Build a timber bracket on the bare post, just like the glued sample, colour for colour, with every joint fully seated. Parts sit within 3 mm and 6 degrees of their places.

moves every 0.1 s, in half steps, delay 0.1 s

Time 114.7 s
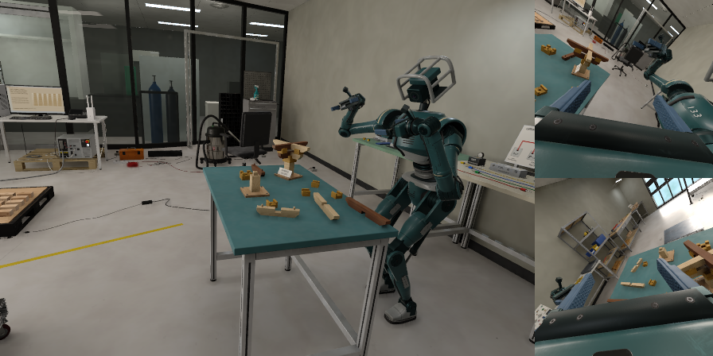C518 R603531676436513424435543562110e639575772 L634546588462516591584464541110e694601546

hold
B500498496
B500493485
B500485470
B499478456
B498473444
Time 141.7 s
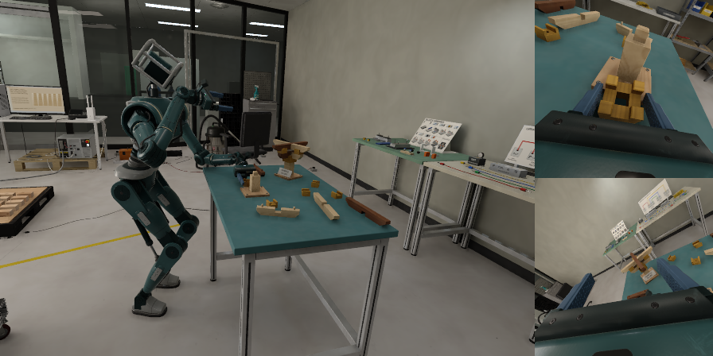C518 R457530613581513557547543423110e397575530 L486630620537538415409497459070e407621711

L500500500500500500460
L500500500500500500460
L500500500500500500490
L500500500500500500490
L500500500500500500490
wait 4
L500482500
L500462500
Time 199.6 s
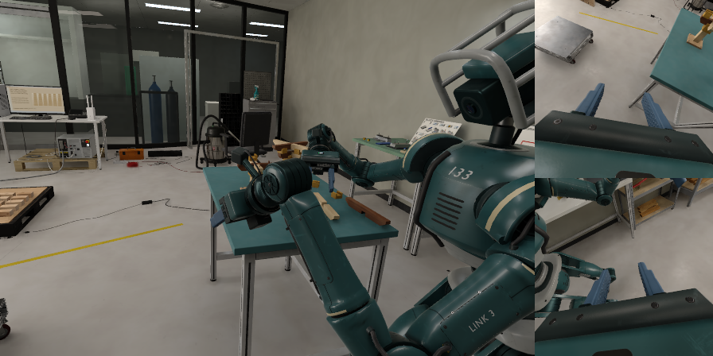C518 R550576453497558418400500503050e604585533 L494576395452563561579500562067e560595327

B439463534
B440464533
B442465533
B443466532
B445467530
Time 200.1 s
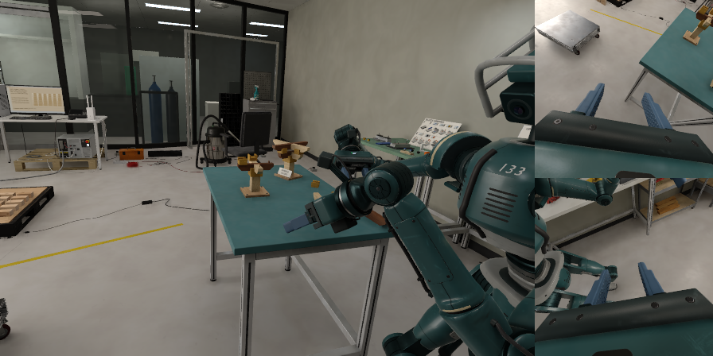C518 R578576459508558419400500491050e621585545 L529576395445563555570500571067e603595336

B447469529
B450470528
B453471527
B455473525
B457475523
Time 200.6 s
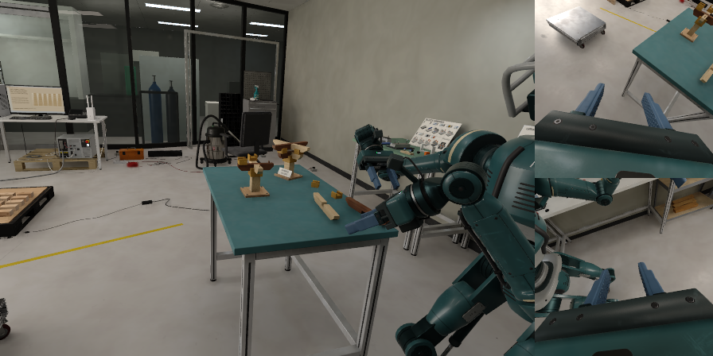C518 R600576467516558420402500481050e635585556 L558576398439563549563500578067e638595346

B460477522
B464479521
B467480519
B469482516
B472484515
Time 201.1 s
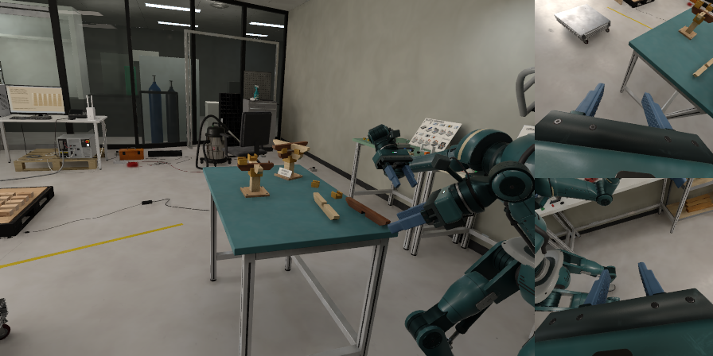C518 R616576473522558421404500473050e644585565 L579576402436563544557500582067e662595356

B476487513
B480488511
B484490509
B487492508
B490495506
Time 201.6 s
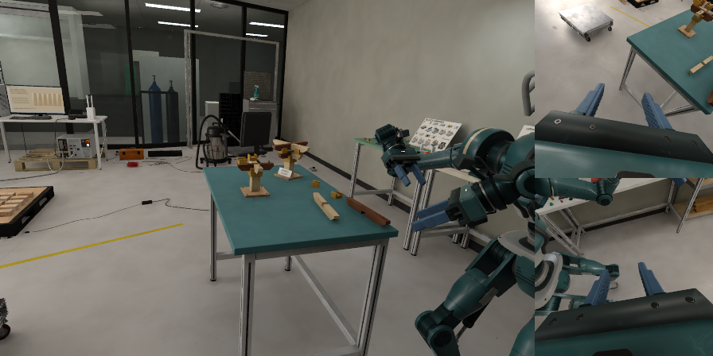C518 R623576477524558422405500470050e648585570 L590576404434563542554500584067e673595362

B494497503
hold
hold
hold
hold
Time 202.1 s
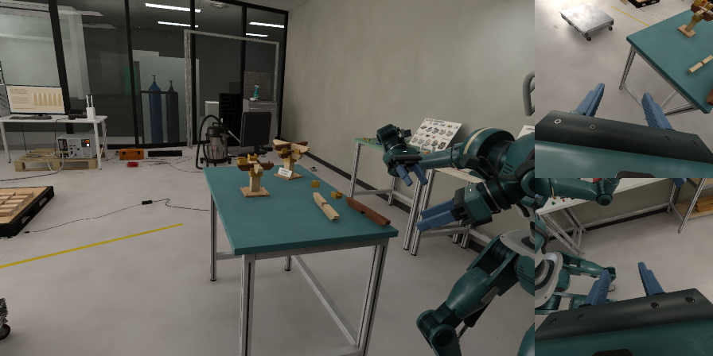C518 R625576478525558422405500469050e649585571 L592576405434563541553500585067e677595363

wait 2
B500499498
B500496493
B499491486
B499485479
B498480472
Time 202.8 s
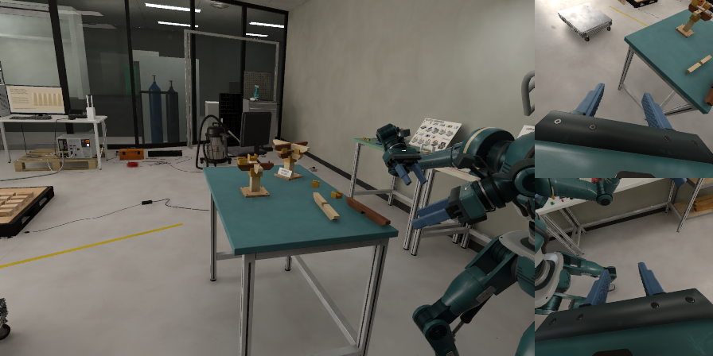C518 R625576483523558422404500472050e652585577 L590576411435563543556500583067e672595368

B498476466
B497473460
B497469455
B496466451
B496464448
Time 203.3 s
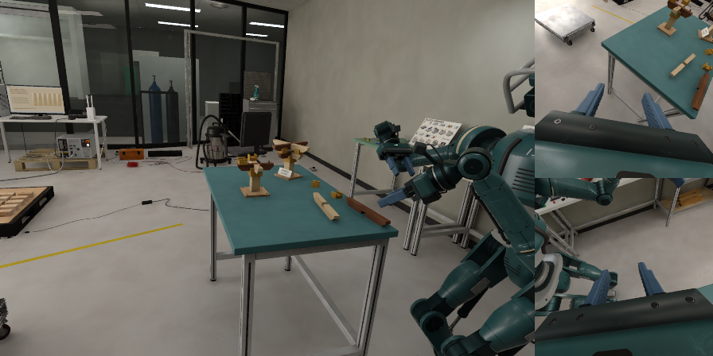C518 R626576511512558419401500486050e668585602 L581576445442563552567500574067e656595393

B496464445
B496463444
B496463444
B496463446
B496464448
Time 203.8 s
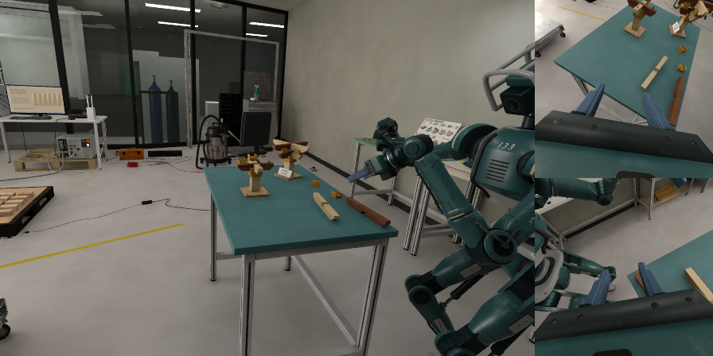C518 R634576546497558418400500504050e689585625 L578576489453563562579500561067e643595420

B496466451
B496469454
B497472459
B498476464
B499481471
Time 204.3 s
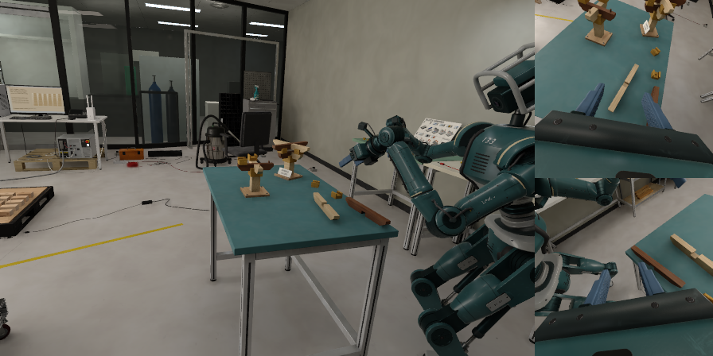C518 R649576578482558420402500522050e716585646 L583576532464563569589500546067e635595453

B499485477
B499490485
B499495492
hold
hold
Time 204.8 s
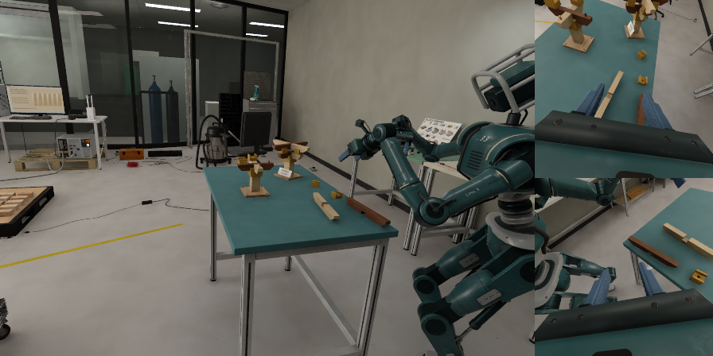C518 R656576591476558422404500529050e729585653 L587576550469563571592500539067e633595467

hold
hold
L500502503
L503518520
L505538539
L507558560
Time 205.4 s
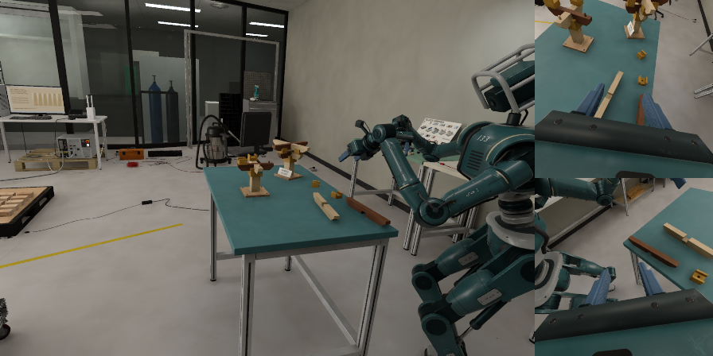C518 R656576590476558422404500529050e729585653 L587579552469563572592500539067e634597468

L510570573
L511578578
L511578581500498500500
L511578581
L511576581e526526552
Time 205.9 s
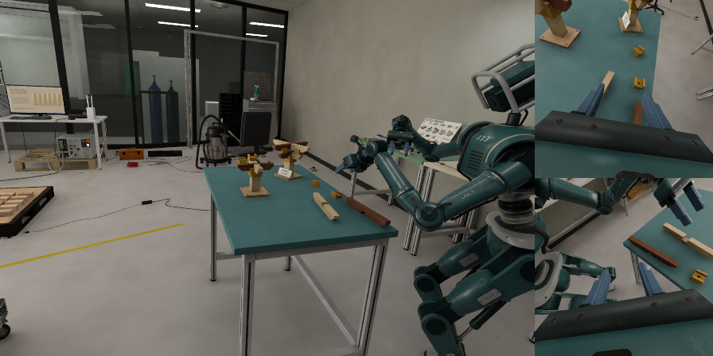C518 R656576590476558422404500529050e729585653 L590598572469563571592500540067e639604479

L510578580e526524555
L510578580e526518555
L511576578
L511572576500498500500
L507560563
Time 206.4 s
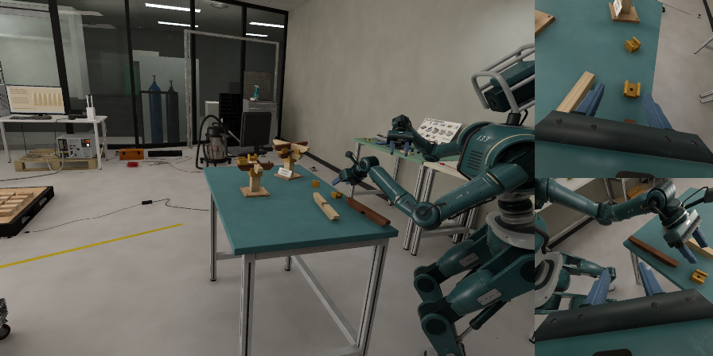C518 R656576590476558422404500529050e729585653 L593616591469563571592500540067e644608491

L505544546
L502524527
L500512513
hold
L500500500
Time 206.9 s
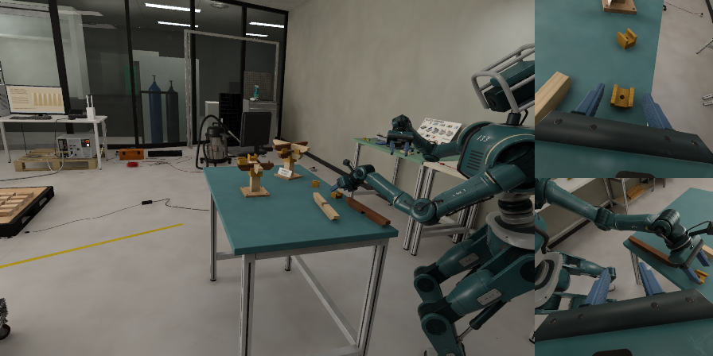C518 R656576590476558422404500529050e729585653 L594627602469563571591500540067e647608499

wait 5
L498500499
hold
hold
L500500500
hold
L499508504500500500487
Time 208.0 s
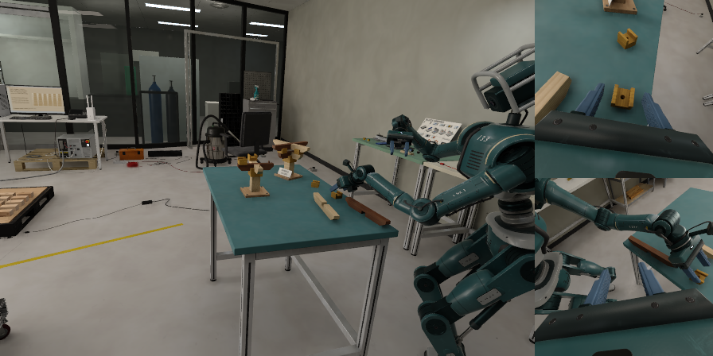C518 R656576590476558422404500529050e729585653 L594627602469563571591500541067e647608499

L496522512
L495530514
L496530512
L498522506
hold
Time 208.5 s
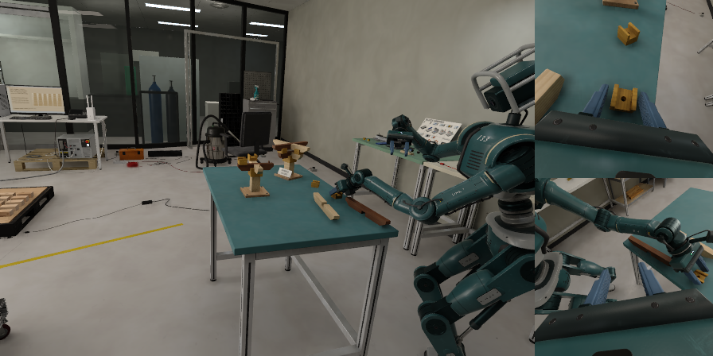C518 R656576590476558422404500529050e729585653 L593633604469563571591500541054e648607501

hold
L500500500500500500460
L500500500500500500460
L499500502500500500460
L499500502500500500460
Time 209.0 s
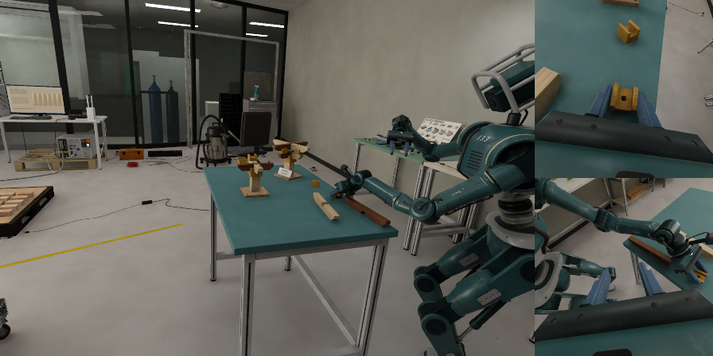C518 R656576590476558422404500529050e729585653 L593633604469563571591500541040e648607502

L500500500500500500490
L500500500500500500490
L500500500500500500490
L500500500
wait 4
L500480500
L500458497
L498434486
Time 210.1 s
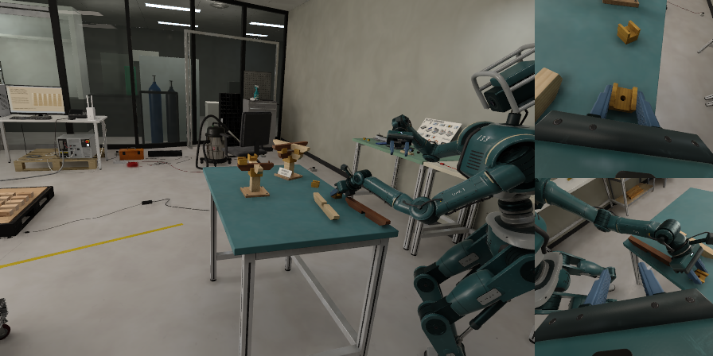C518 R656576590476558422404500529050e729585653 L593631604469563571591500540040e647606501

L495424471
L487424450500498500500
L482430434500496500500e484500458
L479440422500494500500
L480444417500494500500
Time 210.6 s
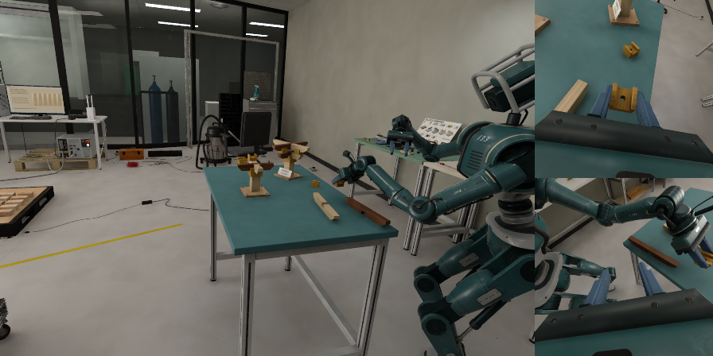C518 R656576590476558422404500529050e729585653 L591614595467563570591500542040e643605495

L479446414500494500500
L479446414501494498500
L477446415
L477446415498496499500
L479446414498494499500
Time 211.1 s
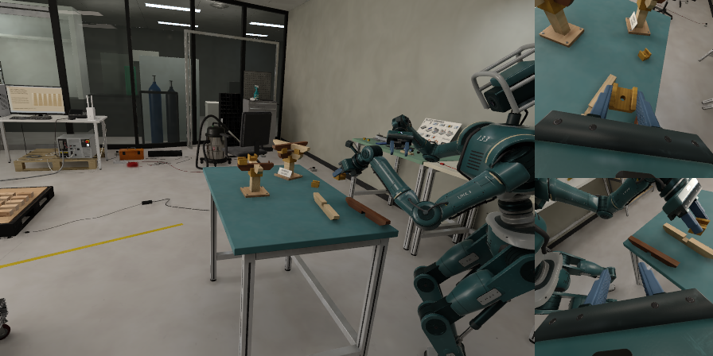C518 R656576590476558422404500529050e729585653 L584597570464563569588500547040e637602477

L479444414500494500500e488484456
L478444416500494500500e490484457
L478446416500494500500e490478457
L479448419e490476457
L481452423500496500500
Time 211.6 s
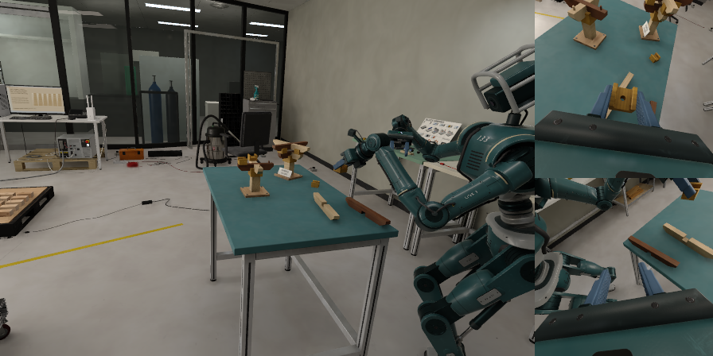C518 R656576590476558422404500529050e729585653 L579584550460563567586500551040e635598468

L484460438500496500500
L489470454500496500500
L492482474
L497492488
hold
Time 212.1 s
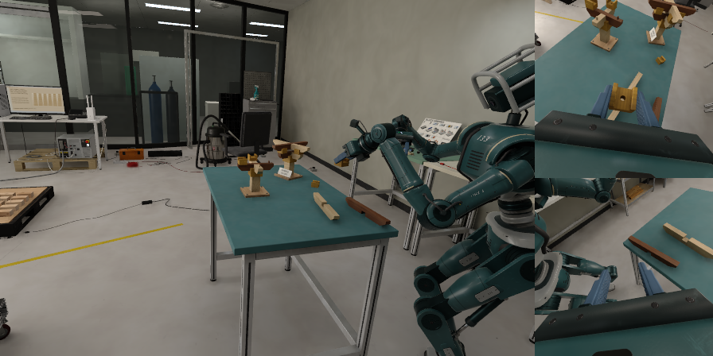C518 R656576590476558422404500529050e729585653 L576574535458563566584500554040e633593460

hold
hold
B502499497
B510495486
L499500502 B520490471
B530484457
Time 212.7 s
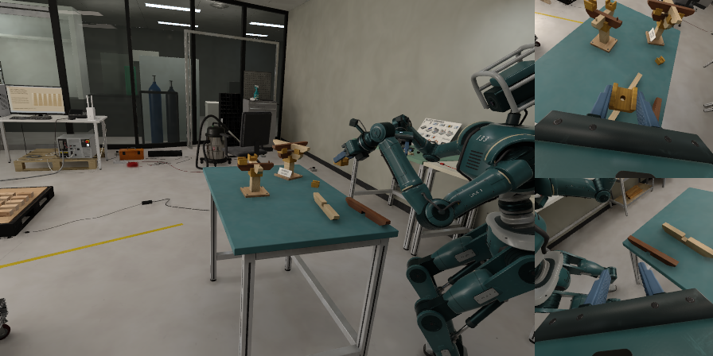C518 R656576594474558423405500531050e731585656 L574574540460562567586500552040e628593467

B538479445
B545474435
B549472428
B550470426
B549471427
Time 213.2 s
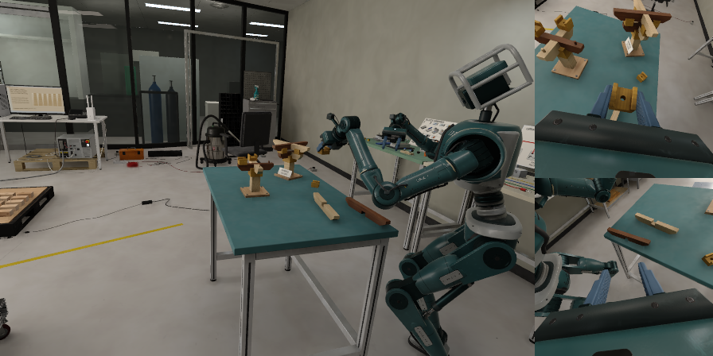C518 R658576630457558430415500552050e746585674 L566575596476563574595500531040e601593515

B547473431
B542476438
B535480448
B526485461
B516491476
